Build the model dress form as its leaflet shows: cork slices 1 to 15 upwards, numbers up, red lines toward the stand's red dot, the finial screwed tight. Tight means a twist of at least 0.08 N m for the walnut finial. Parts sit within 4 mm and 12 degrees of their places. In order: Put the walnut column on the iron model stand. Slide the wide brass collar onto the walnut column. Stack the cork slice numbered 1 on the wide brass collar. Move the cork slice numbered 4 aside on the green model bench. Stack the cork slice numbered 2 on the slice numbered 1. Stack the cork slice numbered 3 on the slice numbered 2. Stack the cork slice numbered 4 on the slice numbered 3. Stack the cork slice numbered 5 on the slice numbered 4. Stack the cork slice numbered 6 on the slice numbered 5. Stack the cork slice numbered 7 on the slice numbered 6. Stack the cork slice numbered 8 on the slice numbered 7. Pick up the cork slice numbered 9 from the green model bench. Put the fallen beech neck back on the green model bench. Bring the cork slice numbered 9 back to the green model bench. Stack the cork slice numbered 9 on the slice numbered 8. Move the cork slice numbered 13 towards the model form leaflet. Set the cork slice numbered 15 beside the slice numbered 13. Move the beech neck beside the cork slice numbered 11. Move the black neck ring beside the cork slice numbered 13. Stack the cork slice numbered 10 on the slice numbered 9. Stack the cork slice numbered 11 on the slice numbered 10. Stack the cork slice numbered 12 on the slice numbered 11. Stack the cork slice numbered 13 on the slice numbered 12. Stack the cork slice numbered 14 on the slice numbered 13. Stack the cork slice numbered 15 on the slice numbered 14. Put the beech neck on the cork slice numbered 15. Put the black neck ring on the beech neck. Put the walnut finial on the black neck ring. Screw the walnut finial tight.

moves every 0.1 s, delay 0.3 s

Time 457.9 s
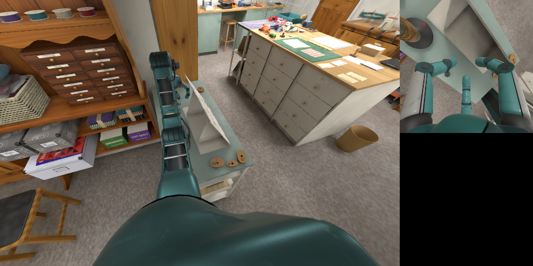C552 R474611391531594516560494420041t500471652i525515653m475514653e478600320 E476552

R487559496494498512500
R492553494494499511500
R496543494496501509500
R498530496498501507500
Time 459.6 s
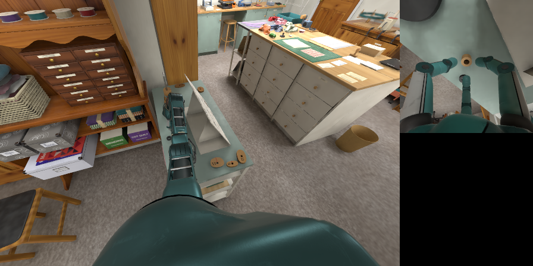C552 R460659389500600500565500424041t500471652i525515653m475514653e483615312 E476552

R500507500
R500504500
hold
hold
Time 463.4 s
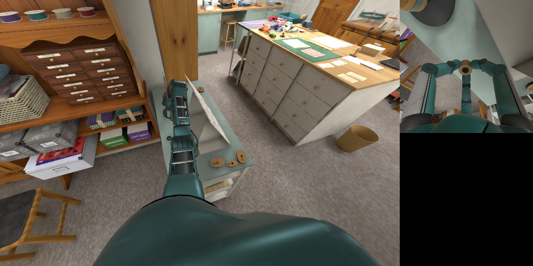C552 R462640393495600501568505427021t500479652i516509652m484509652e486607318 E476552

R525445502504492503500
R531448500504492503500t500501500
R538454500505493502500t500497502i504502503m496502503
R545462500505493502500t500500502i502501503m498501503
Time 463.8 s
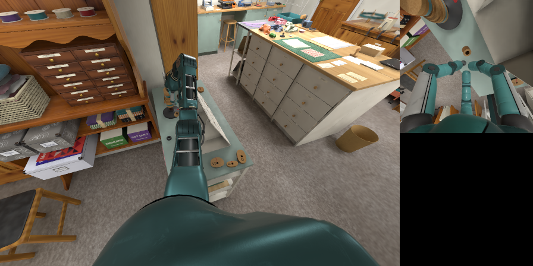C552 R469615396488599505574512434011t500483650i510506650m490506650e492593325 E476552

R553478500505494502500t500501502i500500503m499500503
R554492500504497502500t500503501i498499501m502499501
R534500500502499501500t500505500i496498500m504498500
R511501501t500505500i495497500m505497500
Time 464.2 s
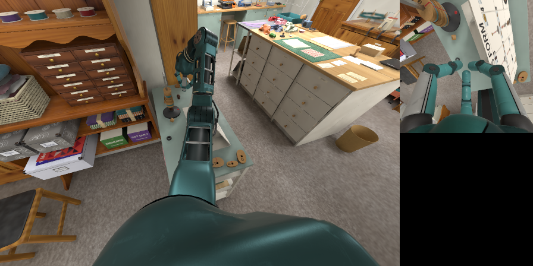C552 R485595396484598511581519444013t500482652i512507651m488507651e503581327 E476552

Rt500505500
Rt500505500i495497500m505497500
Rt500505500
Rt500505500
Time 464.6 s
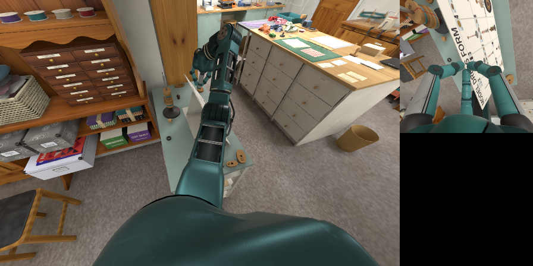C552 R499593396482597514582523448005t500488652i508505653m491505653e513579326 E476552

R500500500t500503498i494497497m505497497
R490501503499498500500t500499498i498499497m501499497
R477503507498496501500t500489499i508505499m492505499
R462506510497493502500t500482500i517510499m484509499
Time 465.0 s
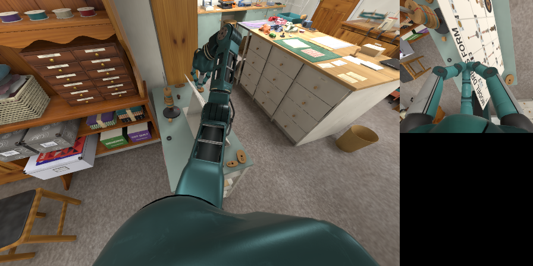C552 R500593397482597514582523448000t500492654i507504654m493504654e513579326 E476552

R450511511497492502500t500483500i517510500m483510500
R445517509497493502500m489507500
R446524507498495501500
R450532506499499501500
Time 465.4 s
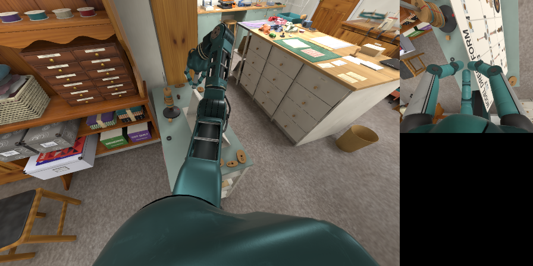C552 R491594399480597510585523452016t500481653i513508653m486508652e508575328 E476552

R456539506500503500500
R464546504501507500500
R470550503503511500500
R477556501504516499500
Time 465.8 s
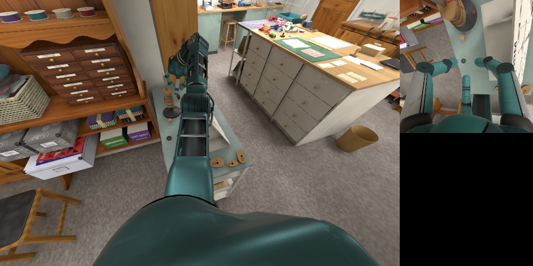C552 R468604402478597505587522457040t500471652i525514653m475514653e496573329 E476552

R483557498504521499500
R491557496505525500500
R498555496506528500500
R502547500505525498500
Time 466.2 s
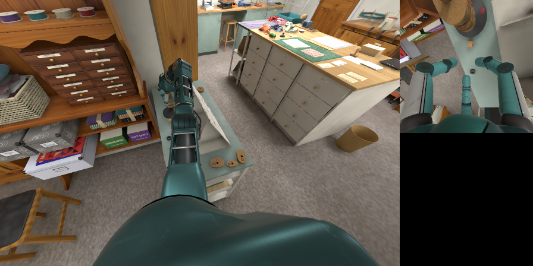C552 R454629404481597512578523441041t500471652i525514653m475514653e485599322 E476552

R503537504503519497500
R503524506502511498500
R502515504501505499500
R501507502500502499500
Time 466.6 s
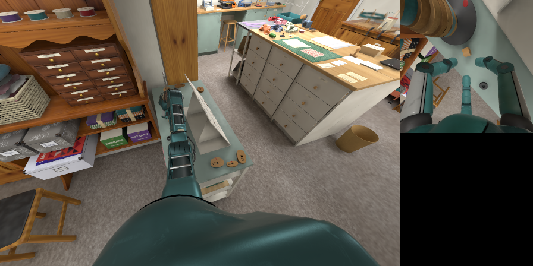C552 R453649403487596524554527420041t500471652i525514653m475514653e482614313 E476552

hold
R500500501
hold
R500500500
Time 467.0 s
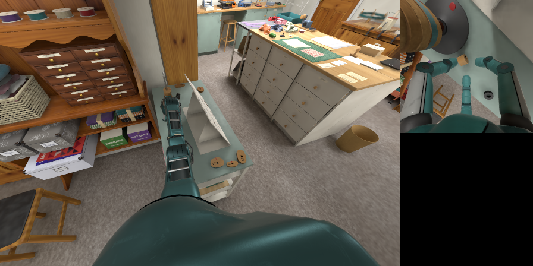C552 R454656405492596526546527415041t500471652i525514653m475514653e480616311 E476552

hold
hold
hold
R500508502
R500517503
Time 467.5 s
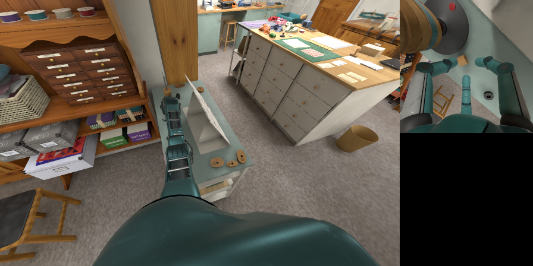C552 R454656405493596526546527415041t500471652i525514653m475514653e480616311 E476552

R500520504
R500518504
R500514504
R500510503
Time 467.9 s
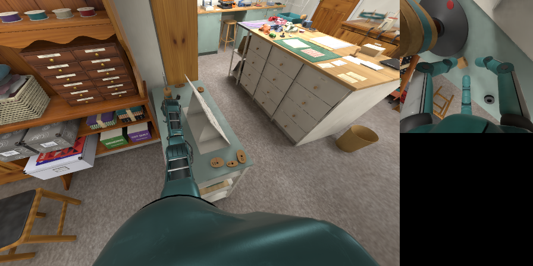C552 R454661406493596526546526415041t500471652i525514653m475514653e480615312 E476552

R500506502
R500505501
hold
hold
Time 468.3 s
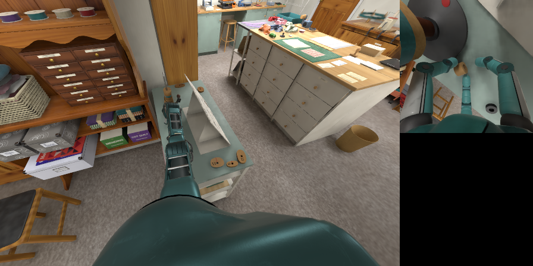C552 R454667407493596526546526415041t500471652i525514653m475514653e480613313 E476552

Rt500502500i497498500m502499500
Rt500508500i495497500m507496500
Rt500510500m508495500
Rt500505500i495497499m504498500
Rt500499500i495497500m499501500
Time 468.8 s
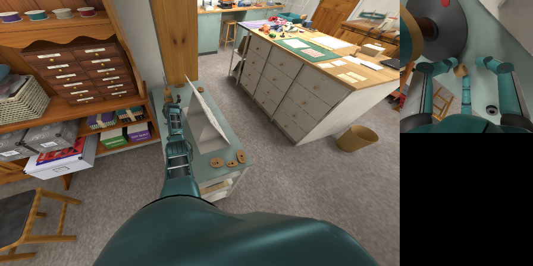C552 R454667408492596526546527415039t500472652i524514653m476514652e480613313 E476552

Rt500503499i497498499m504498499
Rt500508497i494497497m508495497
hold
R500500500m508495497
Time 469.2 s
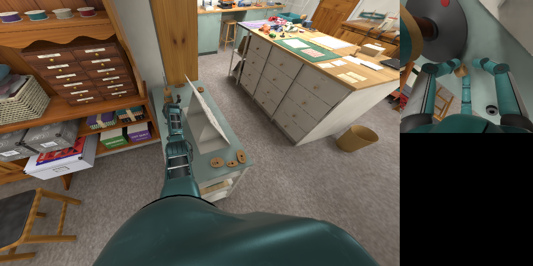C552 R454667408492596526546527415028t500477653i518510652m480512653e480613313 E476552

R500497499
R500493497
R501488495
R501484494
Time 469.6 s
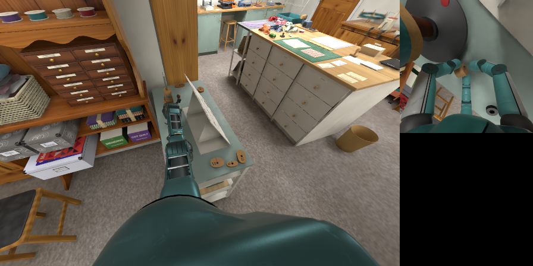C552 R454667408492596526546527415022t500479652i513508650m481511653e480613313 E476552

R502481493
R502481492
R502484493
R501489495
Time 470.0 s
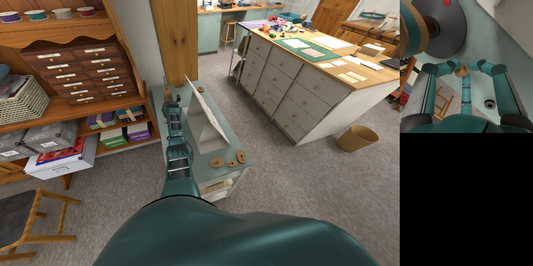C552 R454663406493596526546527415022t500479652i513507650m481511653e481616311 E476552

R500492497
R500495499
hold
hold
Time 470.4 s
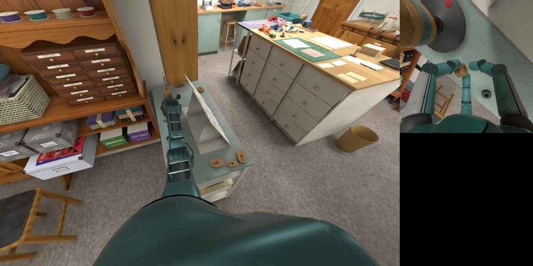C552 R455656403492596526546527415022t500479652i513507650m481511653e481618309 E476552

hold
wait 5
R507498494500500494500
R514495488499501487500
R519493476499502479500
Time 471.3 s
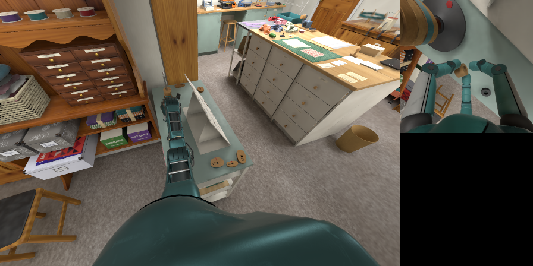C552 R455655402493596526546527415022t500479652i513507650m481511653e481618309 E476552

R522492464499502474500
R522493453499502473500
R519495447500502475500
R517498444500502478500
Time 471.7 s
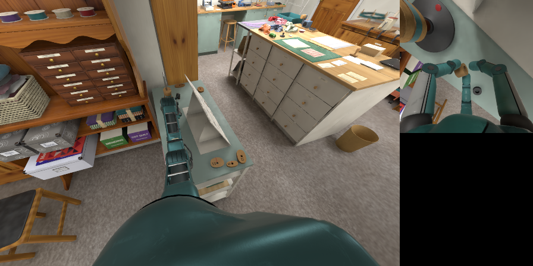C552 R460653397510596526549518414022t500479652i513507650m481511653e479621306 E476552

R517500443499501480500
R519501444499500482500
R521501445499499483500
R524501447498499484500
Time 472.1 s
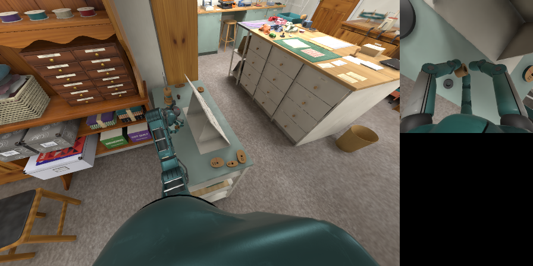C552 R470651376543587526550501413022t500479652i513507650m481511653e476633292 E476552

R528501449497499484500
R533501452496498484500
R537501455495497483500
R543502462493496481500t500506498m509495496
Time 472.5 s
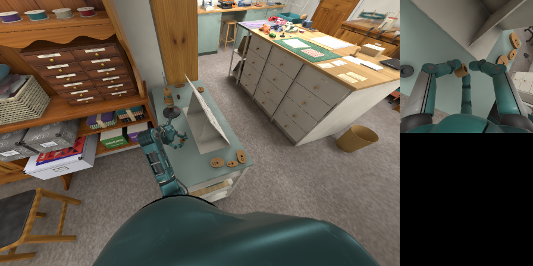C552 R479650353562574526550489414022t500479652i513507650m481511653e478643275 E476552

R546506471492496481500
R538512485492498484500
R525515496494499489500
R512511501496499495500
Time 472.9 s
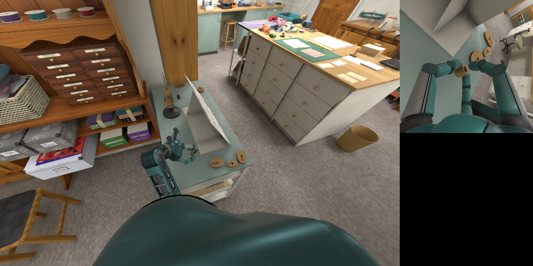C552 R495650334577559525549471418022t500479652i513507650m481511653e487649258 E476552

hold
R500500500500500500500
hold
R500501500
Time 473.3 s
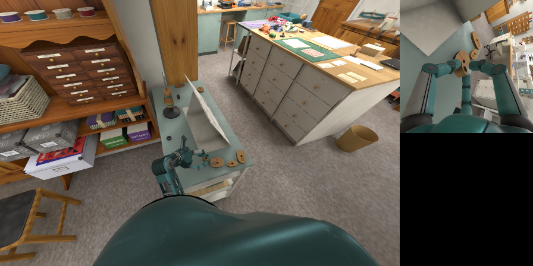C552 R507655330585547523545456422022t500479653i513507650m481511653e492650250 E476552

R500509501
R500517501
R500518500
R500516499
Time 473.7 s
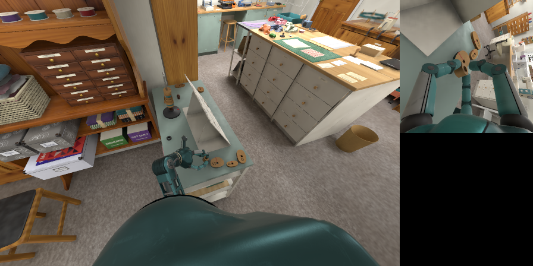C552 R507655330585547523545456422022t500479653i513507650m481511653e492650251 E476552

R500513499
R499510500
R498507500
R497505499
